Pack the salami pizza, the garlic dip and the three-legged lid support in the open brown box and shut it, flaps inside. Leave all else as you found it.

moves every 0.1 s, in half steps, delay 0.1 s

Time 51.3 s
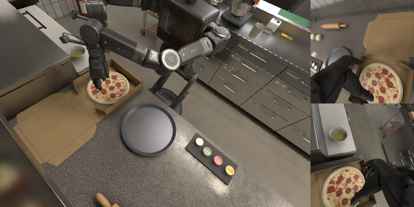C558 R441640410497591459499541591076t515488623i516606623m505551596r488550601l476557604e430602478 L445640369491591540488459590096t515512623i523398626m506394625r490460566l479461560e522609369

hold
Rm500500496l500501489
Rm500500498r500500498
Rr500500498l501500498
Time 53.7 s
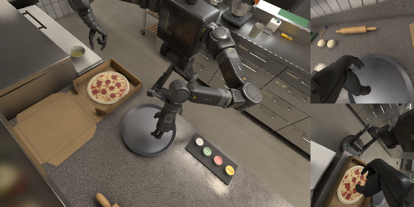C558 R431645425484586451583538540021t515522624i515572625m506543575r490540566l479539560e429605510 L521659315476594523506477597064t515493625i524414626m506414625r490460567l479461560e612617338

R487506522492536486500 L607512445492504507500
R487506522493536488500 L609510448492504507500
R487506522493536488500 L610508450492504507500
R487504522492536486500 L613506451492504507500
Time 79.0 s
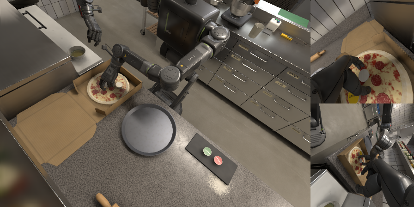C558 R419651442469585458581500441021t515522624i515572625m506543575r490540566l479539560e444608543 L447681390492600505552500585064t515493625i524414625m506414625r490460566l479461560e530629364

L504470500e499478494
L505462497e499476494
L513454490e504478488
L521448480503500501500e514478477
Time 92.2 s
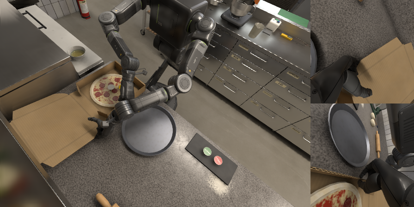C558 R473676355456588481540501409006t515532623i517562624m507545564r490542557l478542552e445624454 L440679318412540525484424563054t515500624i516406626m506456574r490460566l479461560e544639367

R482446513t500479501i499521501m499500506r501497504l501498505
R460452522496494505500t500481500i500520500m499500505r501498504l500500503
R434472534496488509500t500481500i500519500m500499505
R411490543494482513500t500482500i500517499r500500502l500500502e441488560 Li500502500
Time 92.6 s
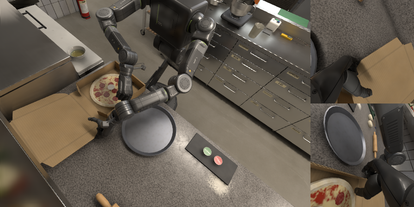C558 R468667357455586478543500410045t515507624i515589626m506544572r491539563l478540557e439620459 L440679318412539525484424563054t515500624i515406626m506456574r490460566l479461560e544639367

R400500548494480513500t500484499i500513498r499501502l501499502e438488571
R396500548492478514500i500507498e441488576
R396500548493478516500
R397500547493480516500r500500501
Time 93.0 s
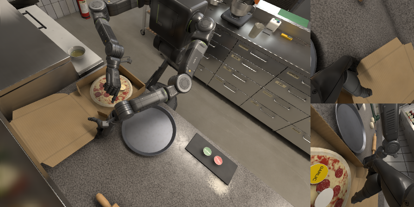C558 R448667366450581468555501417069t515489623i515602625m507543574r490540565l479539559e427618474 L439679318412540525484424563054t515500624i515406625m506456574r490460566l479461560e544639367

R404502546494480513500
R411502543496482512500 Li500502500
R426500536495486510500
R448498525495490508500
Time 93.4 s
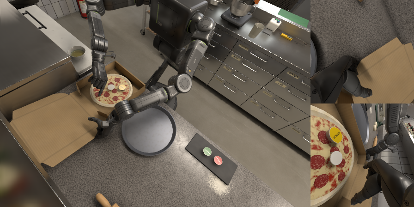C558 R432667373448575459564503424069t515488623i515601625m507543574r490540566l479539559e422617484 L439679318412540525484424563054t515500624i515406625m506456574r490460566l479461560e544639367

R473498514
hold
hold
R503498501501500502500
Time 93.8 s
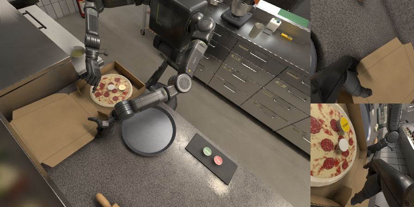C558 R424667376448573455568504426069t515488623i515601625m507543574r490540566l479539559e420616489 L439679318412540525484424563054t515500624i515406625m506456574r490460566l479461560e544639367

hold
Ri506506499 Li501501501
Rt499490496i507507498
Rt499483492i507507498
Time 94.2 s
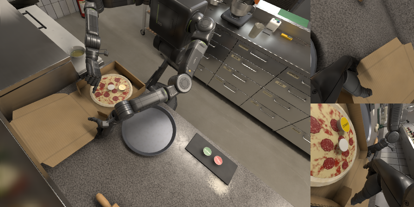C558 R425667375447573456568504427070t515488623i518603625m507543574r490540566l479539559e420616489 L439679318412540525484424563055t515500624i515405625m506456574r490460566l479461560e544639367

Rt499483492i504506498
Rt499489494i502506497 Li500503500
Ri501506497
Ri501506497 Li500503500
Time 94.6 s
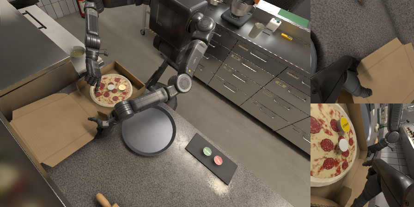C558 R425667375447573456568504426090t513471615i523609623m507543574r490540566l479539559e420616489 L439679318412540525484424563055t515500624i515406625m506456574r490460566l479461560e544639367

hold
Ri501506497
Ri500506497
Ri500506497
Ri500506497
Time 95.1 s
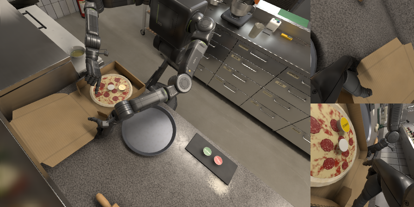C558 R425667375447573456568504427093t513470615i524613621m507543574r490540566l479539559e420616489 L439679318412540525484424563054t515500624i515406625m506456574r490460566l479461560e544639367

Ri500506497 Li500502501
Ri501506497
Ri501506496
Ri501506496
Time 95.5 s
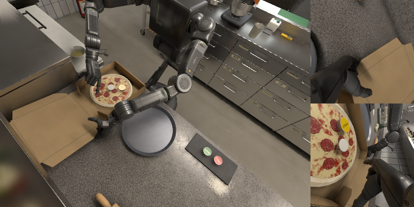C558 R425667375447573456568504427096t513470615i524619618m507543574r490540566l479539559e420616489 L439679318412540525484424563055t515500624i515405626m506456574r490460566l479461560e544639367

R502498503i500506496 Li501504501
hold
Ri500506496
R502496503i501506496 Li500503500
Ri501506496
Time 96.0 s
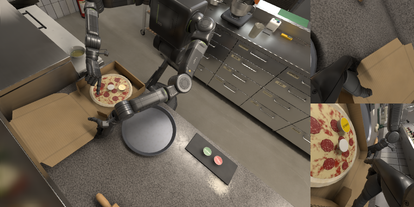C558 R425667375447573456568504427096t513470615i524622616m507543574r490540566l479539559e420616489 L439679318412540525484424563054t515500624i515406626m506456574r490460566l479461560e544639367

Ri501506496
R498498497i500505496 Li500502500
R492500479i500505496
R487502463500502500500i500505495
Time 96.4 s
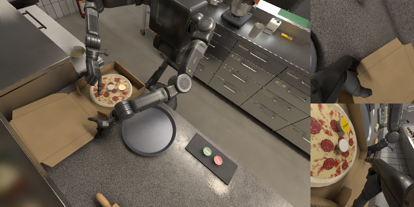C558 R425667375447573456568504426096t513470615i525628612m507543574r490540566l479539559e420616489 L439679318412540525484424563054t515500624i515406625m506456574r490460566l479461560e544639367

R484504456e519496451 Li500502500
R483504454i501505495
R483502454500502500500i501505495
R484502456
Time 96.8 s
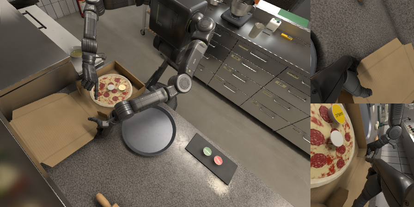C558 R421668367447573457567505426096t513470615i525630610m507543574r490540566l479539559e423615481 L439679318412540525484424563054t515500624i515406625m506456574r490460566l479461560e544639367

R484504456i501505495 Li501501501
R484504458498502501500
R485506460i500505495
R486510462i500505495
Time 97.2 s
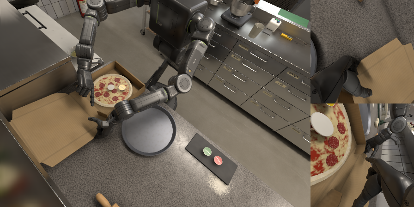C558 R417670357447573457566504425096t513470615i526633608m507543574r490540566l479539559e430618469 L439679318412540525484424563055t515500624i515405625m506456574r490460566l479461560e544639367

R488522470500502500500i500505495
R492534479i501505495 Li501503500
R496550490i501505495
R502558499i501505495 Li500503500
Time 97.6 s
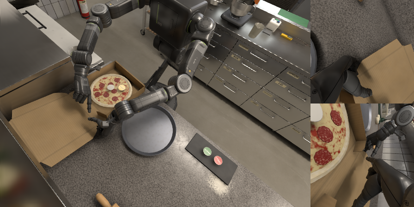C558 R415674351446573458565505424096t513470615i526635606m507543574r490540566l479539559e435622464 L440679318412540525484424563055t515500624i515405625m506456574r490460566l479461560e544639367

R507554507i500505495
R512540516i500505495
R519524523i500505495e487502517
R523514530i501504495
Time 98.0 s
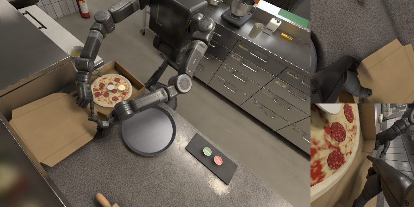C558 R416685351446573458565504424096t513470615i526640601m507543574r490540566l479539559e438628463 L440679318412540525484424563055t515500624i515406625m506456574r490460566l479461560e544639367

R524506532i501504495
R526508531i500501498 Li501503501
R527508528t502497498i502503495
R526508526i504504494
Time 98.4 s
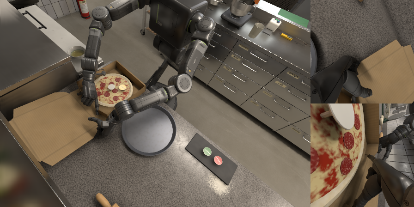C558 R421687356446573458565504424096t511471615i524642599m507543574r490540566l479539559e433626469 L440679318412540525484424563054t515500624i514406625m506456574r490460566l479461560e544639367

R522508524t503495497i506505493
R520510521i507505493
R510514513t503498499i505503496e499504503
R504514507t503501501i501499502 L497496502499502498500i501501500
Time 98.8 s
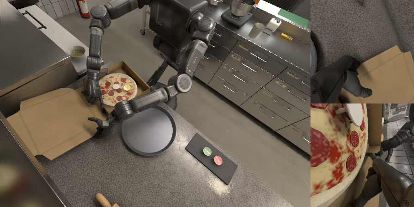C558 R425689360446573458565504424096t513468613i531647592m507543574r490540566l479539559e431627472 L440679318412540525484424563054t515500624i515407626m506456574r490460566l479461560e544639367

Ri496497506 L491498501499506498500
R500506504t504502502i493496506 L487494498501510497500
Rt505503502i493493508 L490488499501510497500
Ri495490511 L494480501500508496500
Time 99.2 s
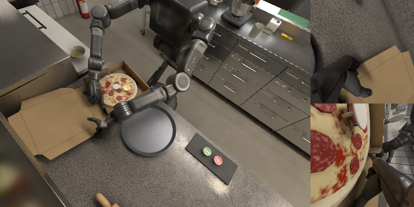C558 R425691360446573458565504424096t512468613i525646594m507543574r490540566l479539559e431627471 L438679318413541529485424563055t515500624i515405625m506456574r490460566l479461560e539636368

Rt507503502i499490511 L500472504500508496500
Rt507502502i505490510 L505466504500508496500
L506464506498508497500i501504501
L506462506493508500500
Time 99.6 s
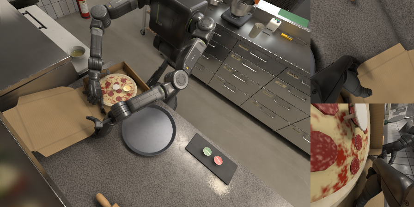C558 R425690360446573457566504425096t512467612i521641600m507543574r490540566l479539559e431627471 L438675318416543533486424564055t515500624i515404625m506456574r490460566l479461560e538634368

Rt504502502i505504496 L505464504489508505500i501506501
Rt505504504i509506492 L503464505485508509500
Rt505506504i512506492 L501462506481508512500i501509501e533502484
Rt506506505i512503495 L500464504483508511500i502510502e528500488
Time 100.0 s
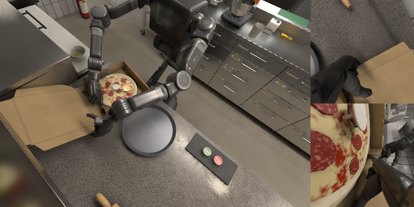C558 R425690360446573458565504424096t512468613i523645596m507543574r490540566l479539559e431627471 L439669319417543535491428569057t515500624i514401625m506456574r490460566l479461560e542634366

Rt506504503i512503494 L498476504490506506500i502512502
Ri510503494 L498488504495502503500i502513502
Rt506501501i504503495 Li501510501
Ri499503495 Li500497500
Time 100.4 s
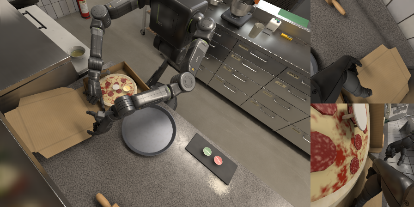C558 R424690360446573458564504424096t515471615i532648590m507543574r490540566l479539559e431627471 L439664319416541534497433574052t515500624i516411626m506456574r490460566l479461560e546633364

Ri494501499 Li499494499
Ri489499502 Li499494499
Rt504500500i488497504 L501500502
Rt504501501i493496506 L501502502
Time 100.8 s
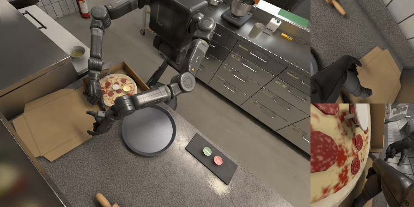C558 R425691360446573458565505424096t514470615i527650588m507543574r490540566l479539559e431627471 L439665319416542534497433574054t515500624i515407625m506456574r490460566l479461560e546634364

Rt503501501i502498504
Rt503501501i507500501
Ri509501498
Ri512503495
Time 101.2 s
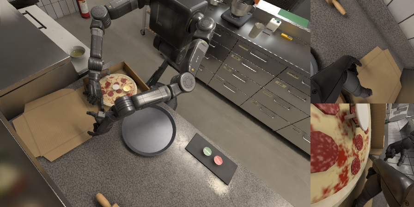C558 R425691360446573458565505424096t514470615i523646594m507543574r490540566l479539559e431627471 L439665319416542534497433574054t515500624i515406625m506456574r490460566l479461560e546634364

Ri512502496
Ri511499500
Ri507497503
Ri503495507
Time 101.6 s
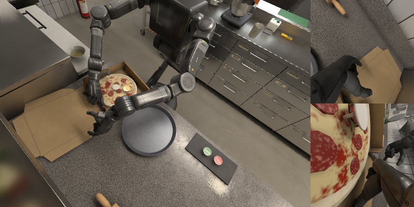C558 R425690360446573458565504424096t514470615i531648591m507543574r490540566l479539559e431627471 L439665319416542534497433574054t515500624i515406625m506456574r490460566l479461560e546634364

L500490507497506502500
L497480511493514504500
L495472515491520508500
L493470516489522509500
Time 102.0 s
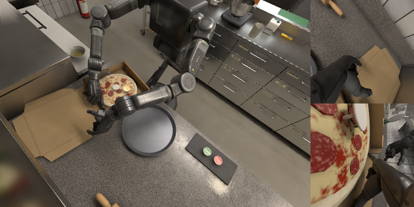C558 R425690360446573457565503424096t514470615i530647593m507543574r490540566l479539559e431627471 L439663320417541538502435576054t515500624i515406625m506456574r490460566l479461560e547634364

L494466513486518508500
L497464511486514508500
L500458507487510510500
L502458503487506510500
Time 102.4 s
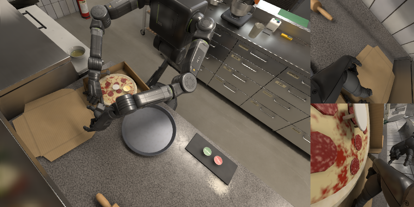C558 R425690360447573457565503424096t514470614i530647593m507543574r490540566l479539559e431627471 L438656322419540544516443581054t515500624i515406625m506456574r490460566l479461560e548634363

L501468502491502508500
hold
L500496504498500501500
hold
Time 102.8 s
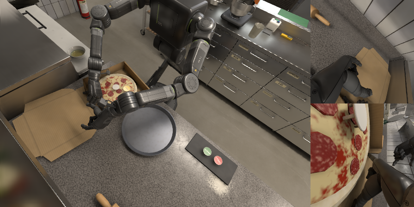C558 R425690360447573457565503424096t514470614i530647593m507543574r490540566l479539559e431627471 L438652322418538543519447583054t515500624i515406625m506456574r490460566l479461560e550634362

hold
R500508504500500500500 L503502498505496497500
R498510504500498500500 L506506491511490495500
R493510504500496500500 L509508488515484493500
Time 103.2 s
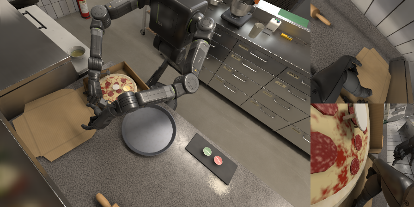C558 R425691360447573457565503424096t513470614i530647593m507543574r490540566l479539559e431627471 L439653322418539543517446582054t515500624i515406625m506456574r490460566l479461560e550634362

R488510503501494502500t503499500i495500500 L511512484518480491500
R482510504501492502500t503501501i493501498 L513514483520478490500
R476508503500492500500t503502501i491501497 L512516481521476489500
R476506503499490498500t504502502i494499501 L512518481521476489500
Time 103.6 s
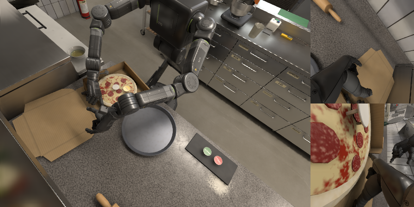C558 R423691360448573456568504427096t512469613i523647592m507543574r490540566l479539559e432627470 L441656317415538535501434575054t515500624i515406625m506456574r490460566l479461560e549632362

R478504502497490499500i500496505e506518501 L510520482521478489500
R480504503497490499500t505503502i504496506 L512526485518480491500
R485504502497492499500t507501501i506497504 L508524490513486494500
R492506503498494497500i508497503
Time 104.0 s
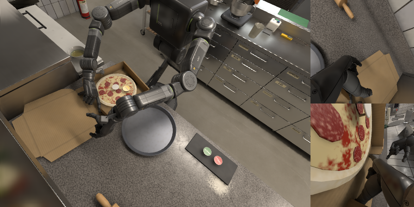C558 R419691359450573453572504430096t512470614i523645595m507543574r490540566l479539559e432628470 L443660314413539529488426566054t515500624i515406625m506456574r490460566l479461560e546631363

Rt507501501i511495505 L498504501
Rt505501501i510494506
Ri510494506
Rt503502502i509494507
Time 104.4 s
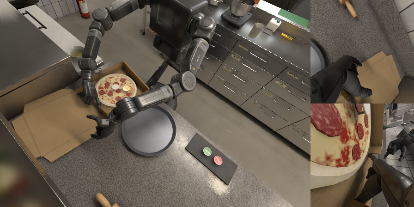C558 R419690358451573452572502431096t515468613i528643597m507543574r490540566l479539559e433630470 L443662313413540528487425565054t515500624i515406625m506456574r490460566l479461560e546631363

R499498503500500500500t502502502i507494507
hold
hold
Rt501496497i493505494
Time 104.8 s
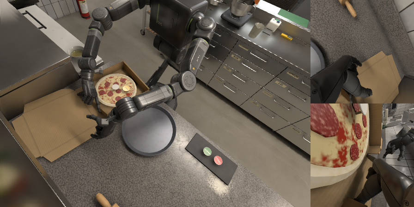C558 R419690358452573452572502430096t516472616i532642599m507543574r490540566l479539559e433629470 L443662313413540528487425565054t515500624i515406625m506456574r490460566l479461560e546631363

Ri489505494
R496506505501498502500t502497498i489505494 L501504502
R488510507501492502500i496504494 L501522502502498499500
R483516511501488502500t502502502i503501499 L501534502
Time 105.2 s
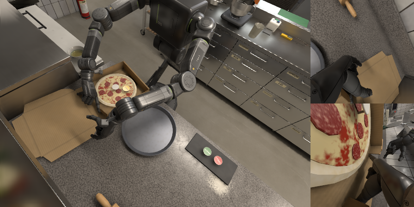C558 R418691358452573452573503431096t515468613i521646593m507543574r490540566l479539559e433630470 L443663313413540528487425565054t515500624i515406625m506456574r490460566l479461560e546631363

R486516508t502503502i506500500 L500528504
Ri505499502 L499510503
R501498502500502500500i509498502 L498490501
Rt506503502i511496504
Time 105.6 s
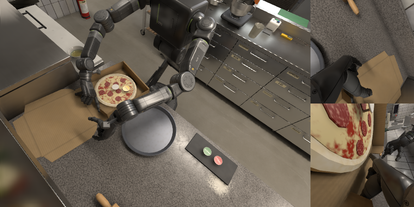C558 R417691359452573451575505434096t512468613i524648591m507543574r490540566l479539559e434632469 L443667313412540528486424564054t515500624i515406625m506456574r490460566l479461560e545633364

Ri511495505
Ri510491509
R503504508500498500500t503501502i508488512
Rt502501501i506489511 L502498503
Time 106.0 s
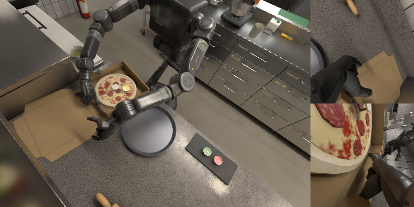C558 R417690358453573450575503433096t515468613i529645595m507543574r490540566l479539559e434632470 L443666313413540528486424564054t515500624i515406625m506456574r490460566l479461560e545633364

R496510509501496502500t500502502i504490510 L500502504
R495518510500496500500t499501501i501492509 L499506503
R493518511t498502501i500494507 L499506503
Rt498502500i499495506
